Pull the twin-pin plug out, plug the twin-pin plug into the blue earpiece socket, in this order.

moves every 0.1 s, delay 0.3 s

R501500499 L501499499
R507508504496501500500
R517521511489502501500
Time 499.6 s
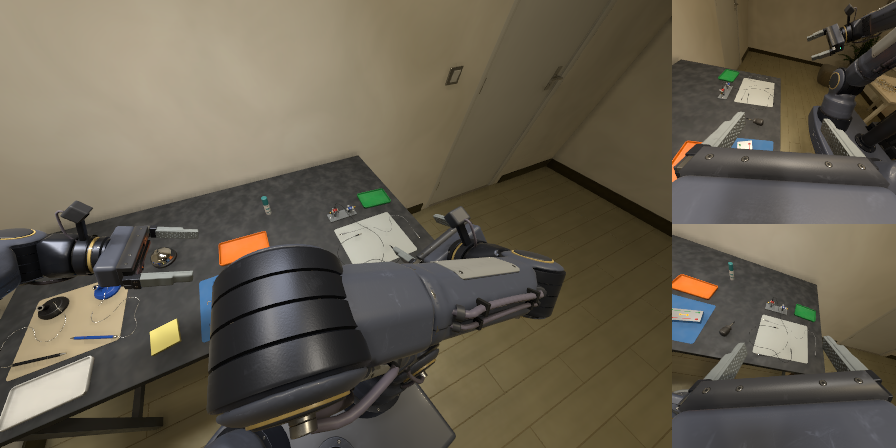C550 R547601327474556579579466551110e492540260 L429596312588539527534486407110e407540232

R524532517484502501500
R525539520483502499500
R522542523483501498500
R517542525484500497500
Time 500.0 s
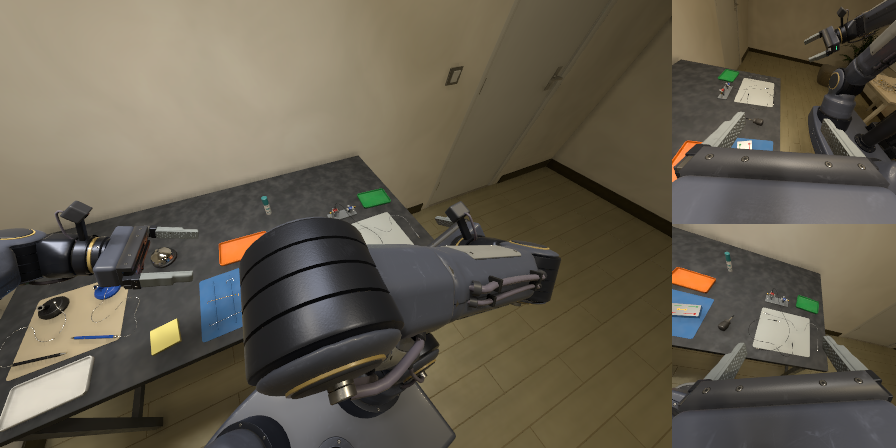C550 R553609332475566570580474553110e502535266 L429596312588538527534486407110e407540232

R511543528486499497500
R505541530490498496500
R498539533493497496500
R491537535495496497481
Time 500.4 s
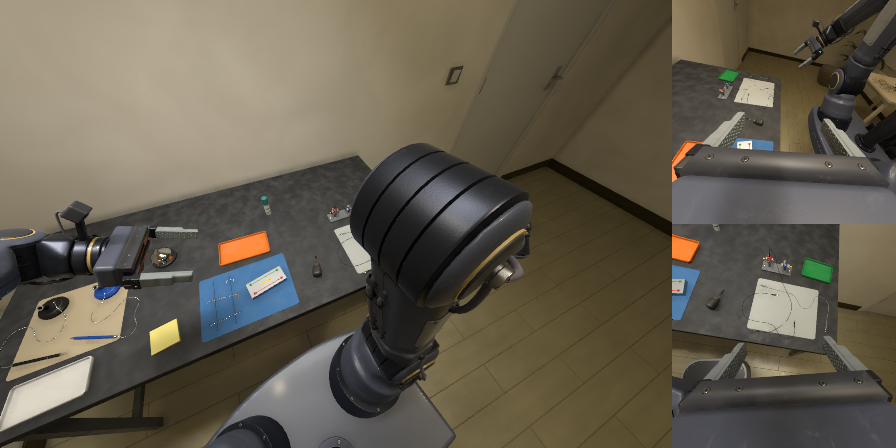C550 R560627343477582553580484559110e523530277 L429596312588539527534486407110e407540232

R484534536498496498500
R479532537500497499463
R473528536502498500500
R469523535504499501460
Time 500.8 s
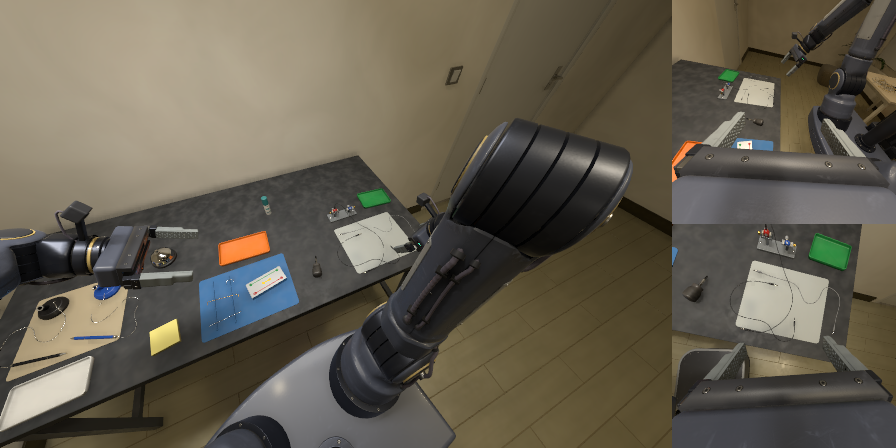C550 R556644357478587544575486564110e546532287 L429596312588539527534486407110e407540232

R465520535506500503464
R462517535507501504460
R460514533507503505500
R457512532507504506470
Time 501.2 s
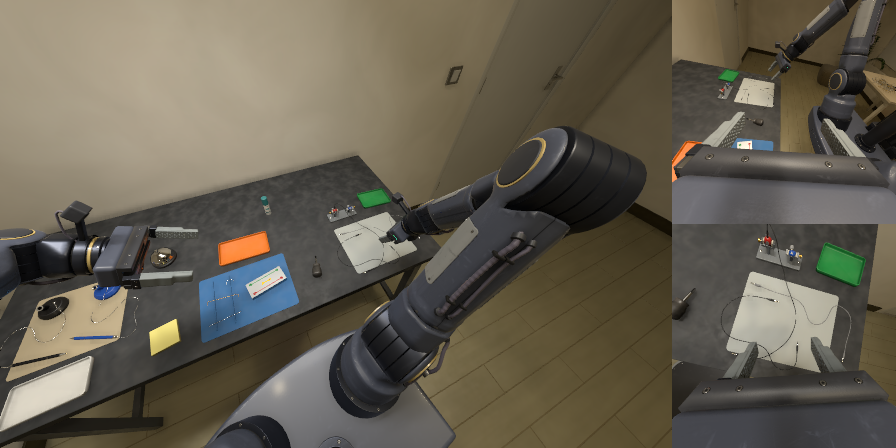C550 R543655373475584548574485565061e565542300 L429596312588539527534486407110e407540232

R456509531507505508500e522537536
R455506530508507510500e519541537
R456503530508510511500e516545536
R458501528507512512500e513548535
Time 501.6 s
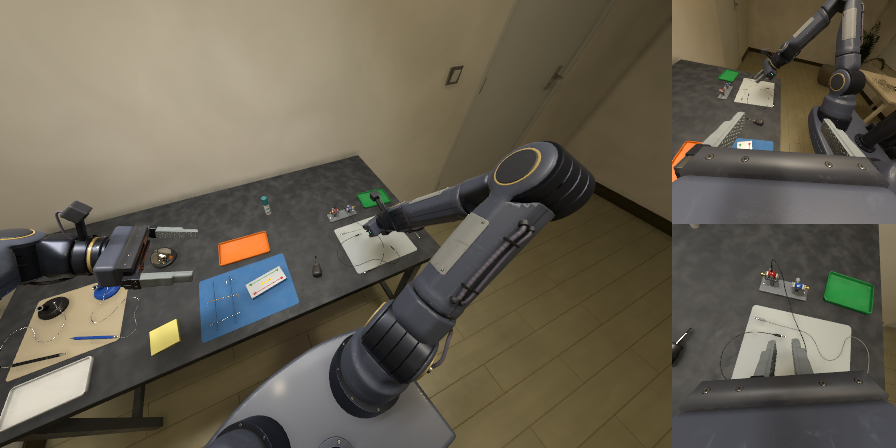C550 R526661387471577557579486560017e575555315 L429596312588539527534486407110e407540232

R465500523505512512500
R473498518504511511500
R483498511503508508500
hold
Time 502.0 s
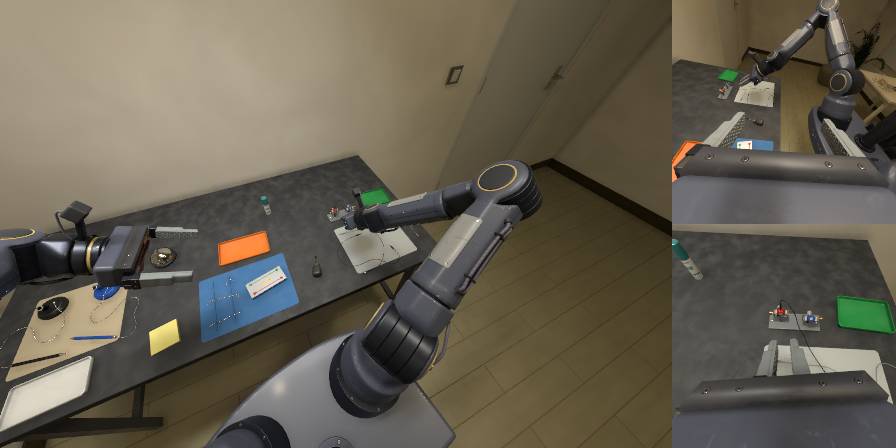C550 R509662399469566568589495545017e580574329 L429596312588539527534486407110e407540231

hold
hold
R500499499
hold
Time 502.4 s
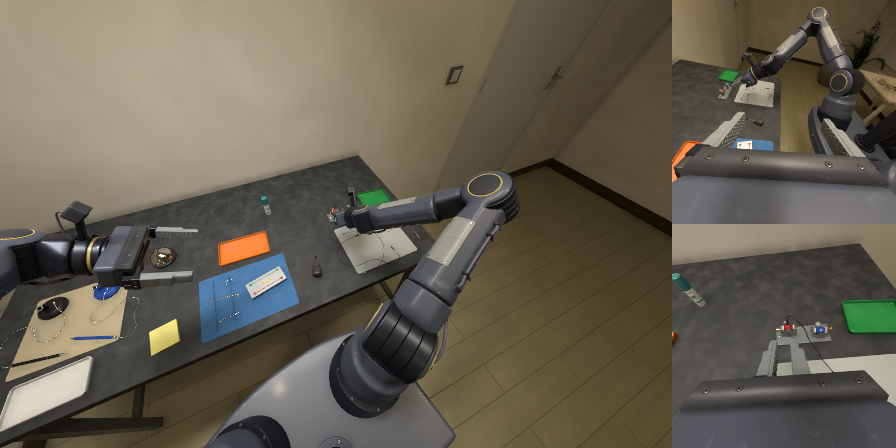C550 R505662402469562572592500539017e581580333 L429596312588539527534486407110e407540231

L500500499
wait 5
R500498499
hold
hold
R499500500
R496509510498500499500
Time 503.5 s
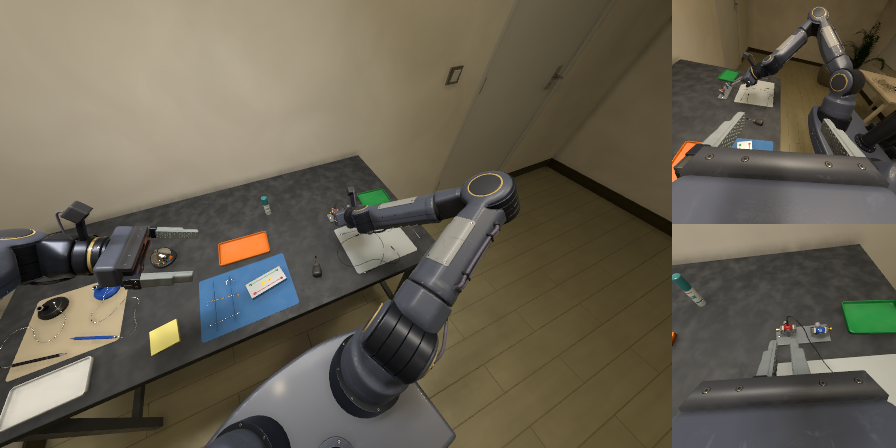C550 R505662402469562572592500539017e581580333 L429596312588539527534486407110e407540232

R492518521495499498500
R490520528494499497500
R492516529495499498500
R494510523
R496505515
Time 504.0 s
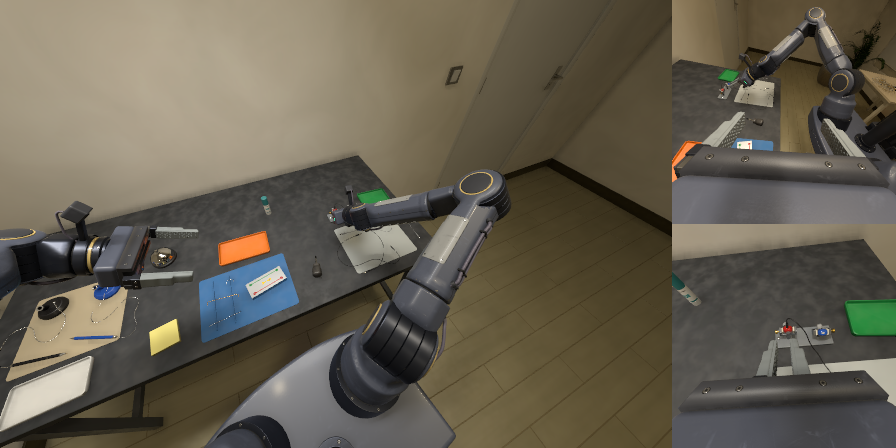C550 R503667408470566569592500540017e574582339 L429596312588539527534486407110e407540232

R496502510
R496500507
hold
R500499500
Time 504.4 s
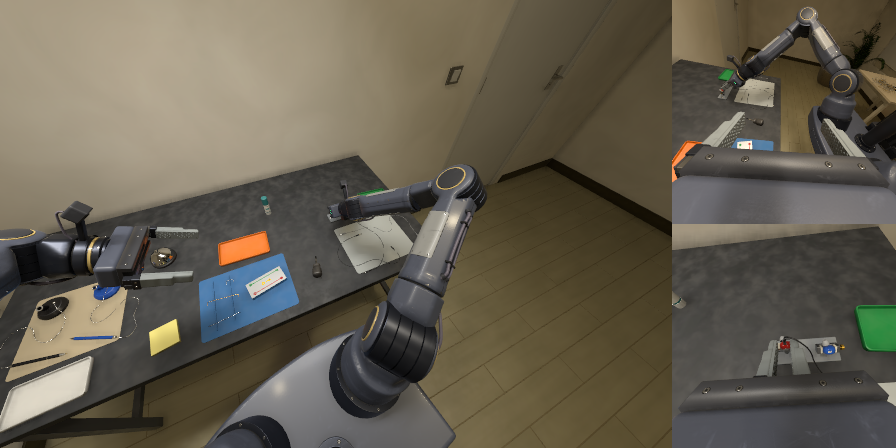C550 R500671418470569566591501540017e568583344 L429596312588539527534486407110e407540231

hold
R500499499500500499483
hold
hold
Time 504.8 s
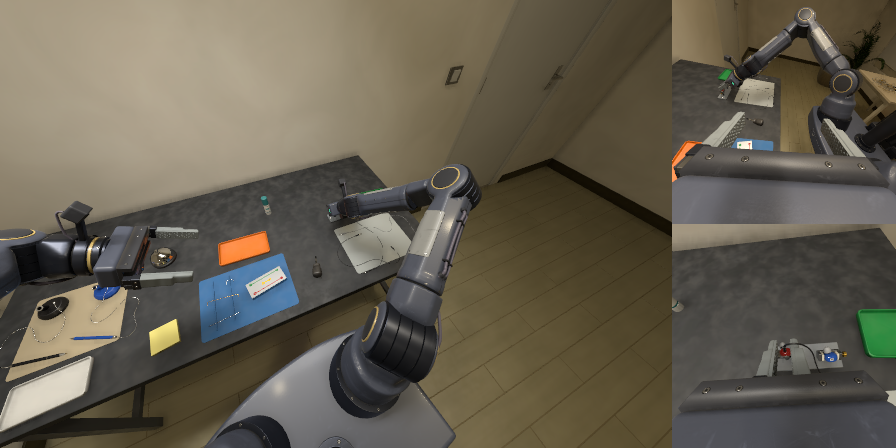C550 R500672419470569566592501540017e567583344 L429596312588539527534486407110e407540231

hold
hold
hold
hold
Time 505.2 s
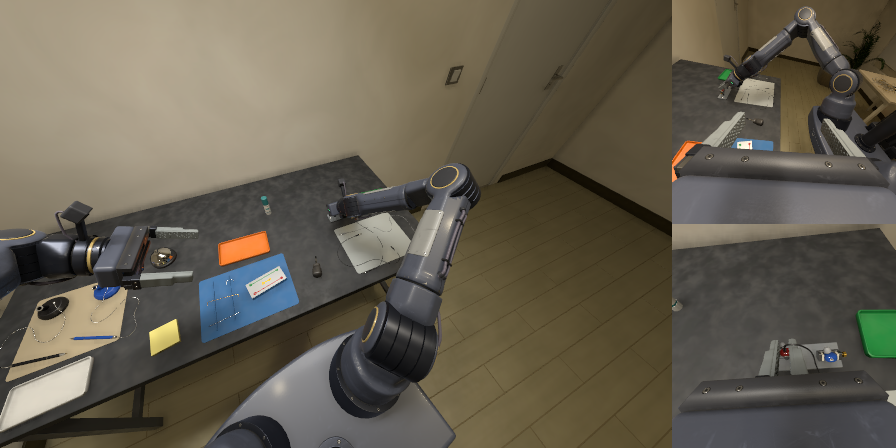C550 R500672419471569566592500540005e567583344 L429596312588539527534486407110e407540231

hold
R500497499
R500495499
R500494499
R500492499
R500492499
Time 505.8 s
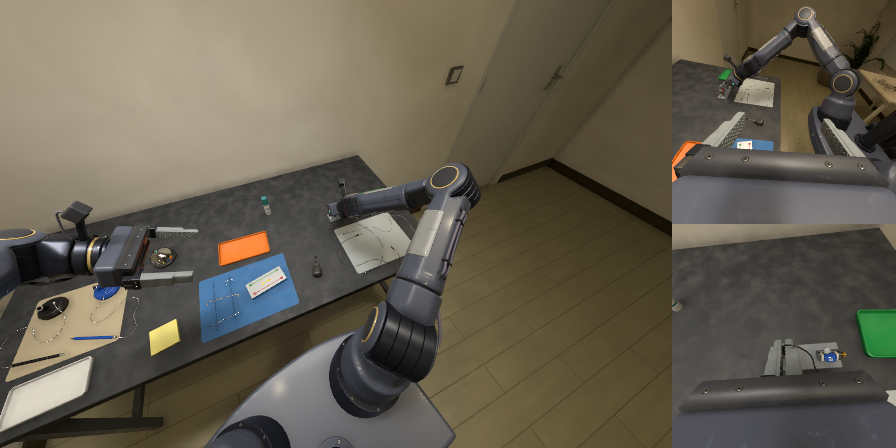C550 R500671419471569566592500540004e567582344 L429596312588539527534486407110e407540231

R500494499
hold
hold
hold
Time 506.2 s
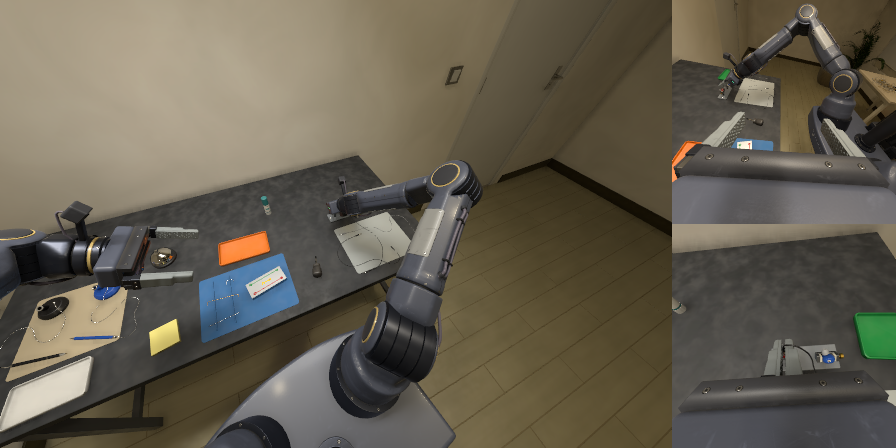C550 R499669420471569566592500540004e566580343 L429596312588539527534486407110e407540231

R506497497505500503500
R512495497511500505500
R516495497515500507500
R516496498517500508500
R517498498518500508500
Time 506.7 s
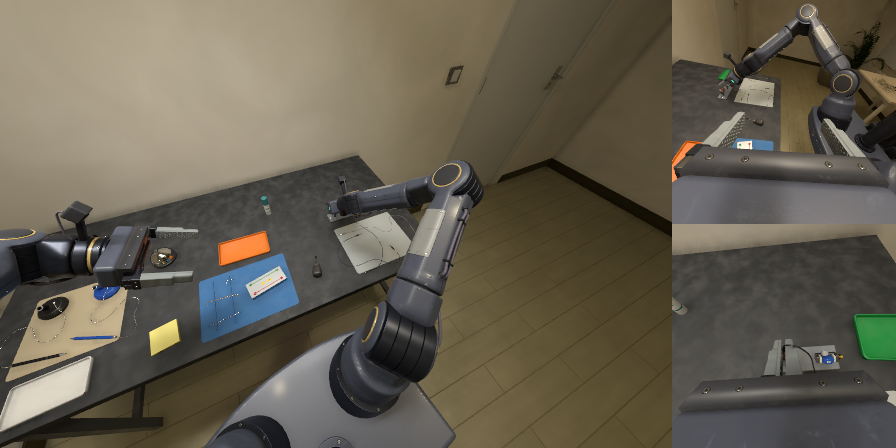C550 R501668419469566569592500540004e574585341 L429596312588539527534486407110e407540231

R518499498518500508500
R518500498518500509500
R518501499519500509500
R517503499519500508500
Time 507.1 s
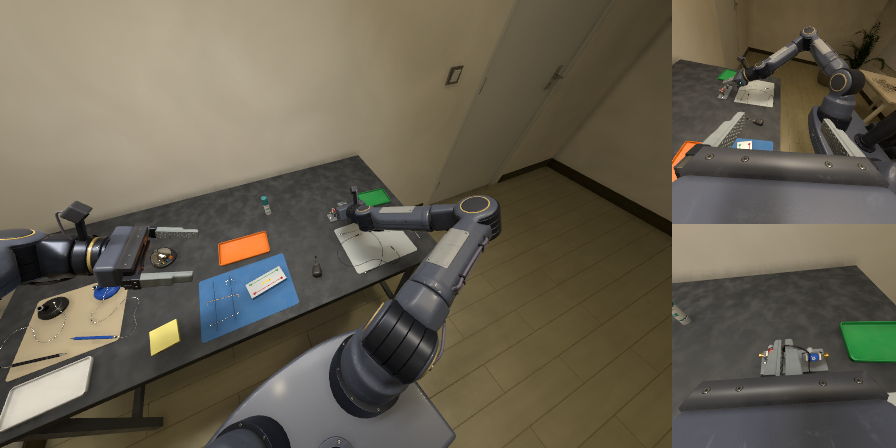C550 R508667418464544582591500541004e591610333 L429596312588539527534486407110e407540232

R516505500517501507500
R512506501513501506500
R508507502508500503500
R504505501
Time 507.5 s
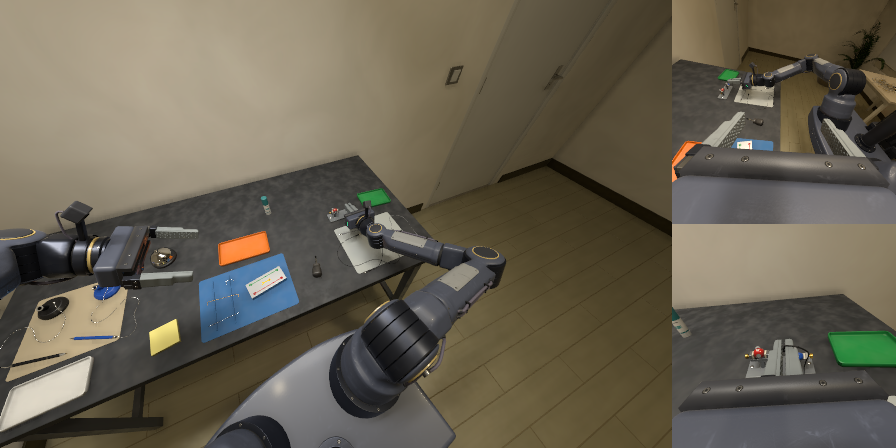C550 R515668418460517590591500541004e597644316 L429596312588539527534486407110e407540232

hold
hold
R500499499
hold
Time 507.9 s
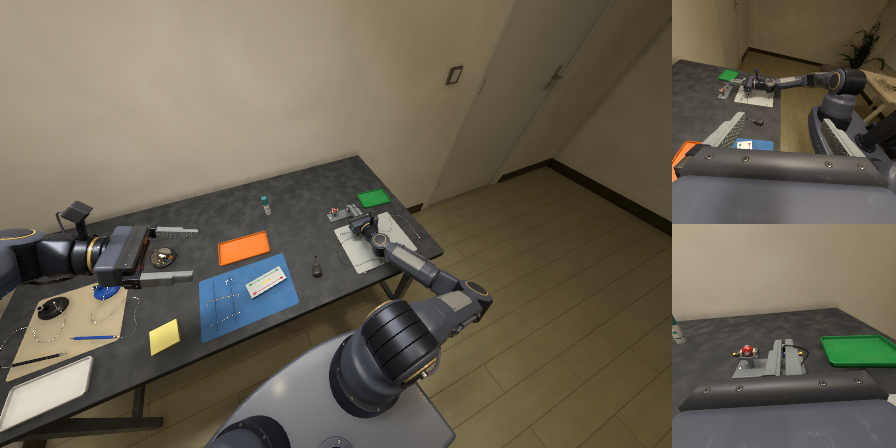C550 R518671419460507591592500540004e595656309 L429596312588539527534486407110e407540232

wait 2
R499500500
R499501501
R499502501
R499501500
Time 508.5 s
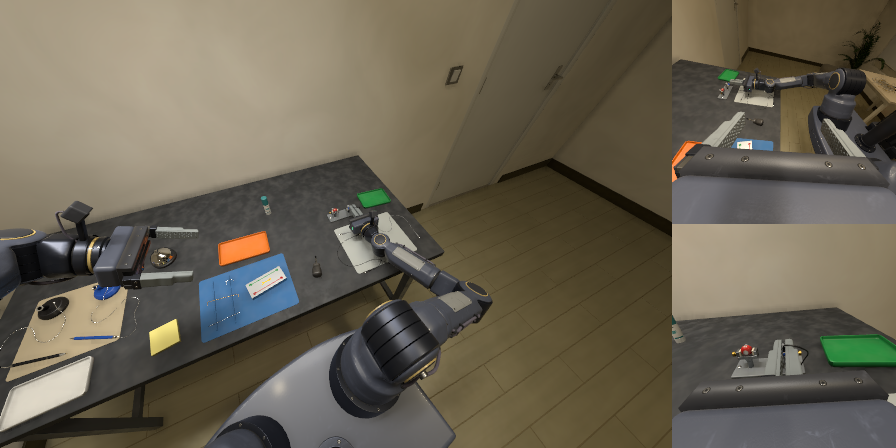C550 R518671419460507591592500540004e594656309 L429596312588539527534486407110e407540232

R499500501
R499499501
R499498502
R498498502
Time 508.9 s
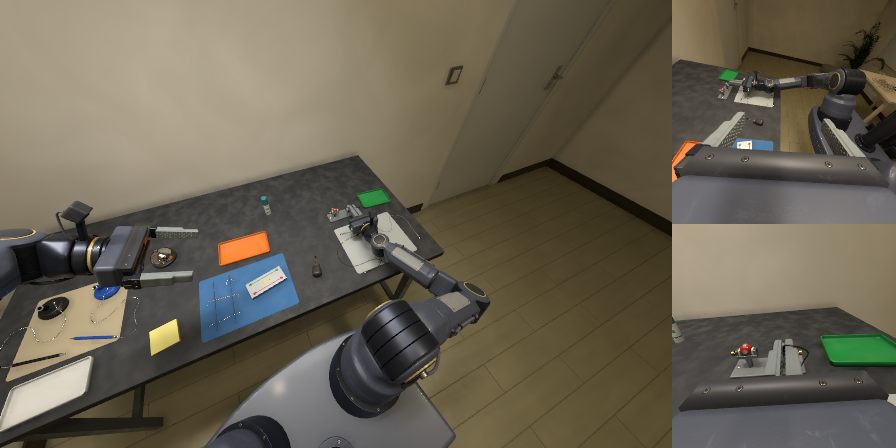C550 R518672420460507591592500540004e594657309 L429596312588539527534486407110e407540232

hold
R499499501
R499500501
R499502501
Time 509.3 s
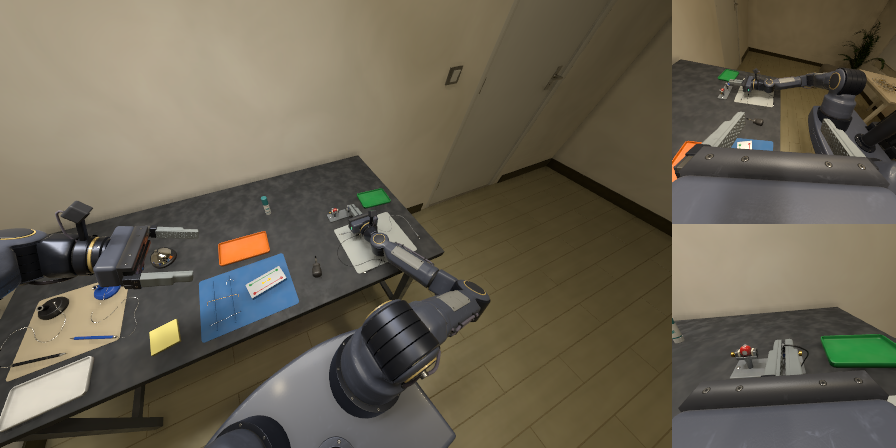C550 R518672421460507591592500540004e594656310 L429596312588539527534486407110e406540232

hold
R499502501
hold
R499501500
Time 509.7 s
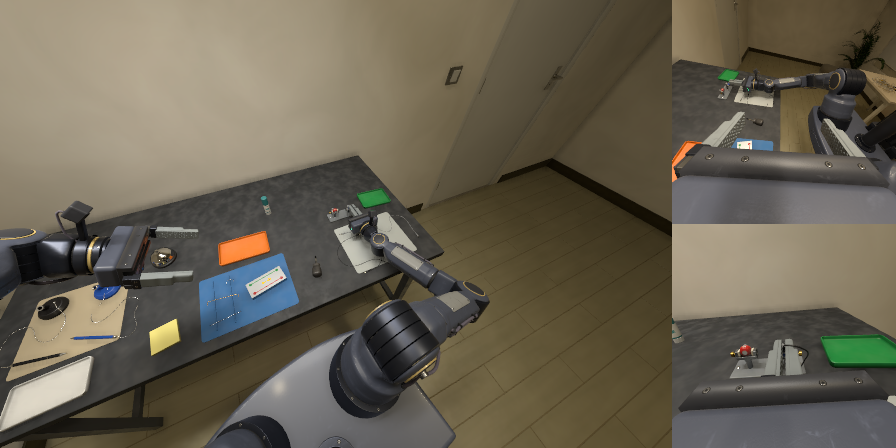C550 R518672421460506591592500540004e593658310 L429596312588539527534486407110e407540232

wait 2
R499501500
R499502501
R499503502
R498503502
hold
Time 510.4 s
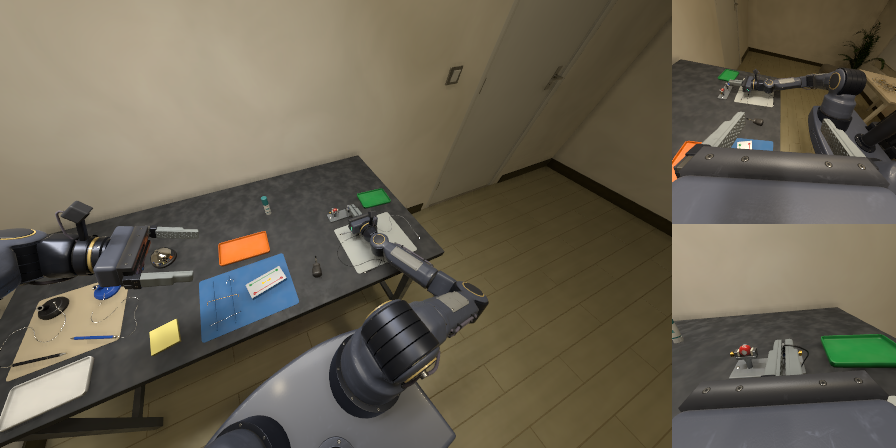C550 R518672421460506591592500540004e593658310 L429596312588539527534486407110e407540232

hold
R499500500
R500499499
hold
R500498498
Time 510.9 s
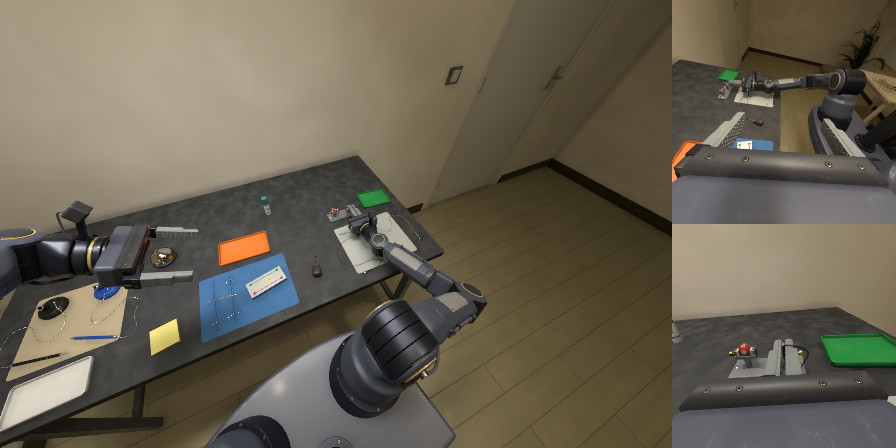C550 R517673421460506591592500540004e593659310 L429596312588539527534486407110e407540232

hold
hold
hold
R500499499
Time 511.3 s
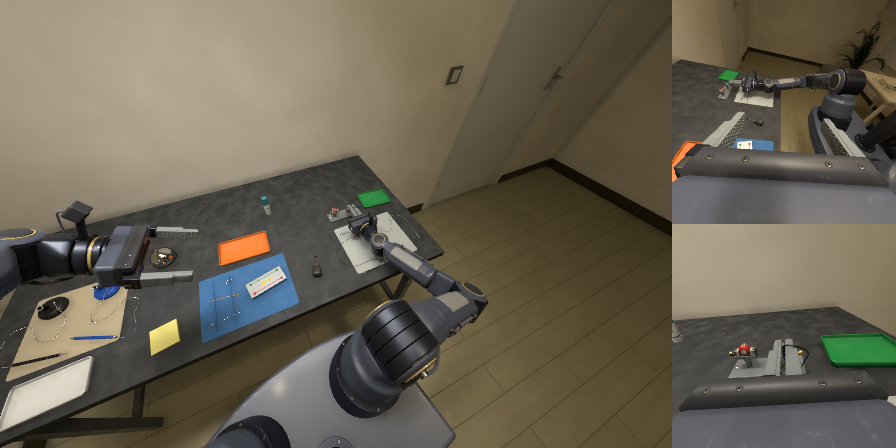C550 R517673421460507591592500540004e593658310 L429596312588539527534486407110e407540232

R500499499500500501516
hold
hold
hold
hold
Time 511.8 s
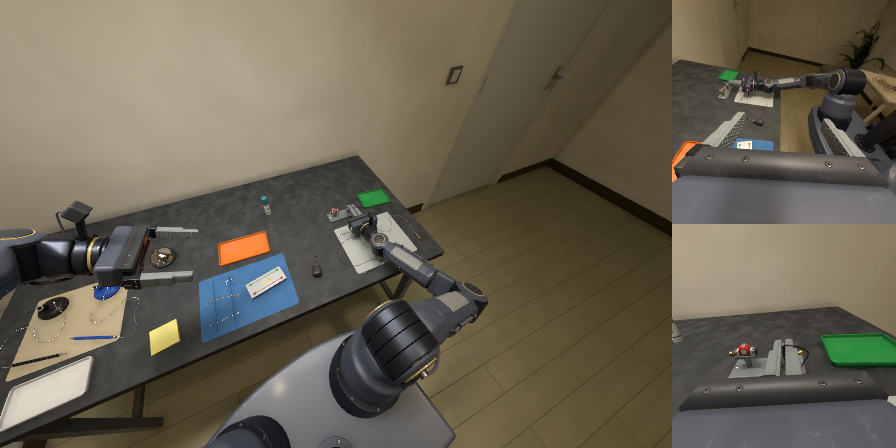C550 R517673421460507591592501540004e593658310 L429596312588539527534486407110e407540232

hold
R500499498
R502499493
R506498485e508497489
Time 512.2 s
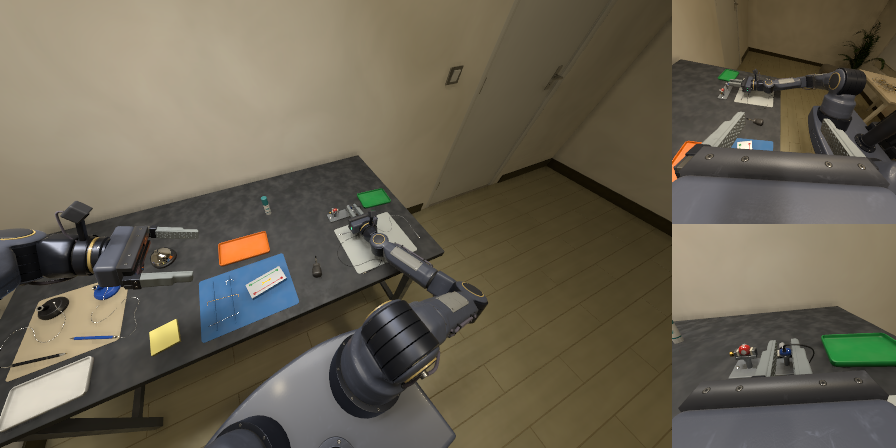C550 R517673421460507591592501540020e593658309 L429596312588539527534486407110e407540232

R511496475e514493480
R514492469499500499500e519485477
R513488471494500497500e526457493
R509486477488500494520
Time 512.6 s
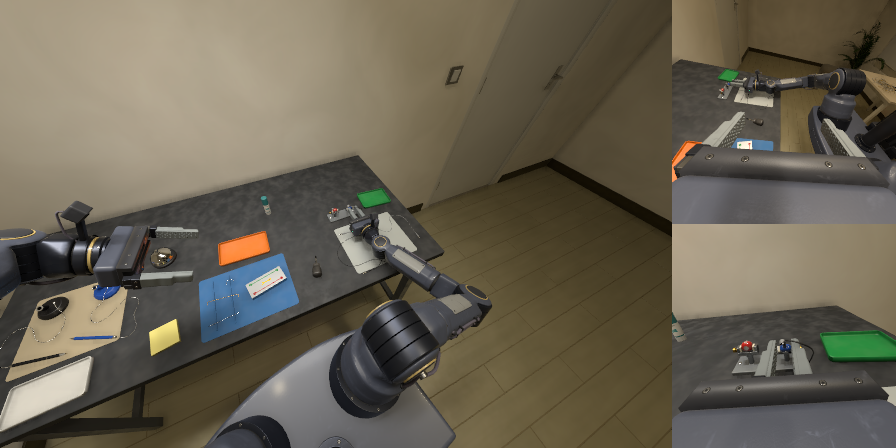C550 R520672415460507591592501540020e596657305 L429596312588539527534486407110e407540232

R507483482485500493500
R506479486485500493535
R504475489485500493500
R502475492485500493500
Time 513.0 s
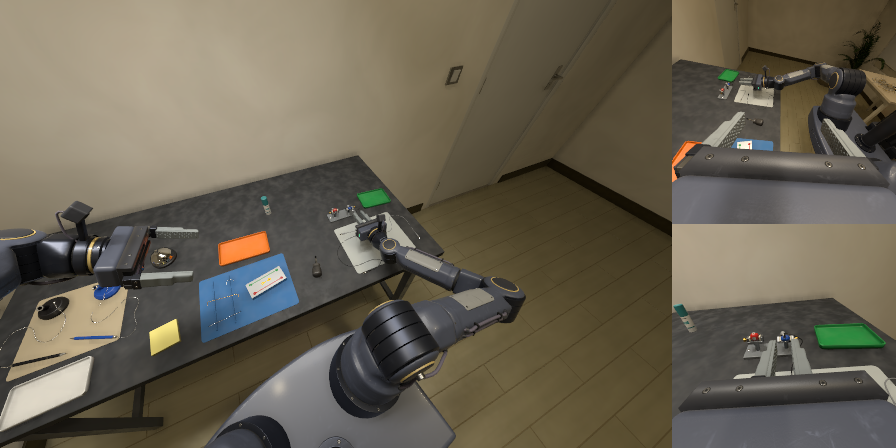C550 R524667405461522589592500540020e606631306 L429596312588539527534486407110e406540232

R501476495486500494500
R501480497489500495500
R501488498494500497500
R500495499
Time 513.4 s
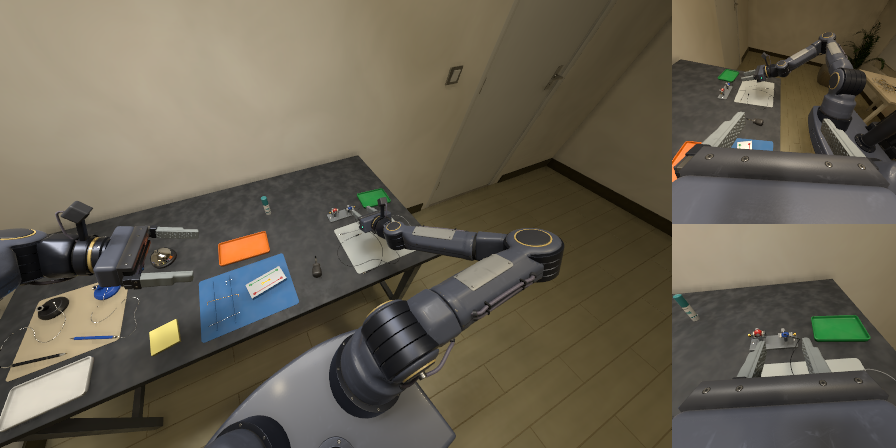C550 R526657402464545582592500540055e602592313 L429596312588539527534486407110e407540232

hold
R500499499
hold
hold
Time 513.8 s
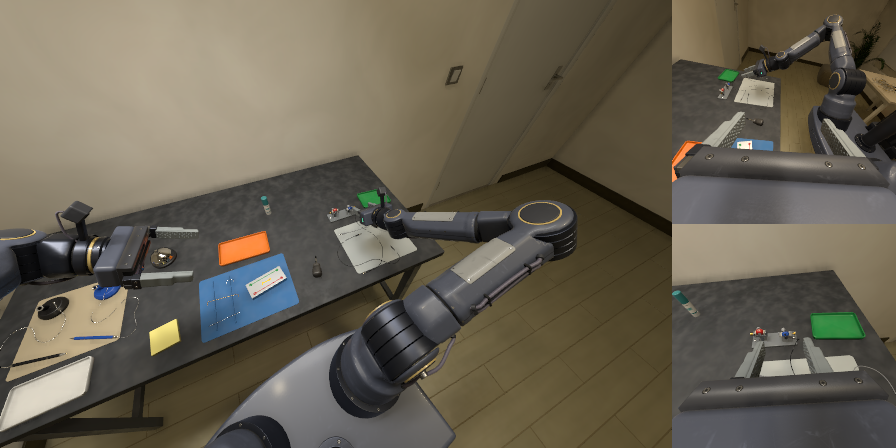C550 R526654402465550579592500540055e598582314 L429596312588539527534486407110e407540232

hold
hold
hold
hold
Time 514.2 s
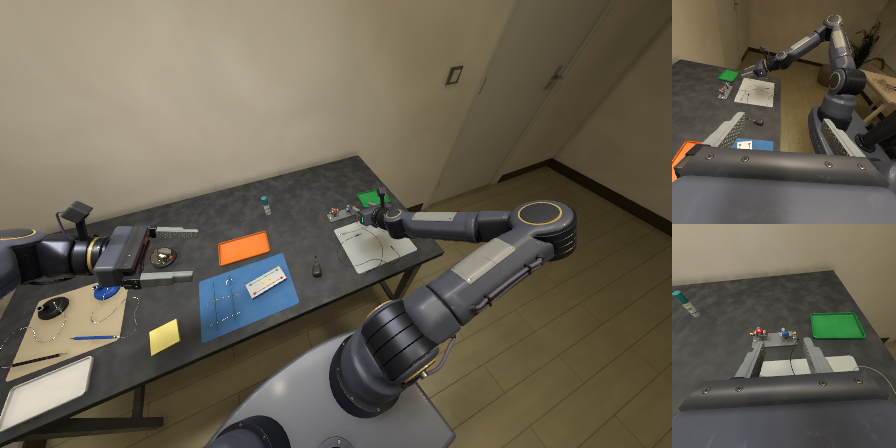C550 R526654401465550579592500540055e598582314 L429596312588539527534486407110e407540232

hold
hold
hold
hold
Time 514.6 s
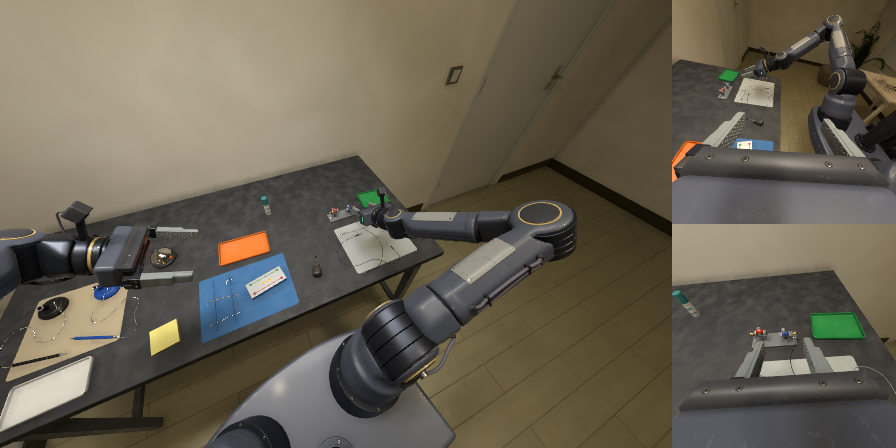C550 R526654401465550580592500540055e598582314 L429596312588539527534486407110e407540232

done
